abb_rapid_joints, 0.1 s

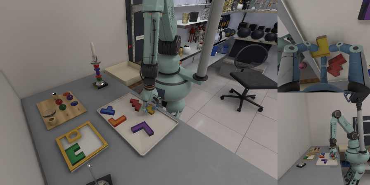R joints -20 26 144 -17 6 81, 264 101 16, 0 0 -100, 72 -70 0, 31, tips 0 -24 132, 20 12 132, -20 12 132. Torso joints 310. Base. Camera 696 496 542, -55 -61 -57, -74 68 -2
MoveAbsJ [-19.8,26.3,143.7,-17.1,5.6,81.0], vmax, fine, tool0;
g_MoveTo 31.0;
Set_thumb [0.0,-24.2,132.3];
Set_index [19.8,11.6,132.2];
Set_middle [-20.1,11.7,132.3];
Set_torso [309.6];
Set_base [0.0,0.0,0.0];

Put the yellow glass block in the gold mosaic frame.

MoveAbsJ [-19.9,25.7,143.8,-16.1,6.1,80.1], vmax, fine, tool0;
g_MoveTo 16.3;
Set_thumb [0.0,-8.7,122.5];
Set_index [-0.1,-0.6,116.5];
Set_middle [0.6,-0.5,116.6];
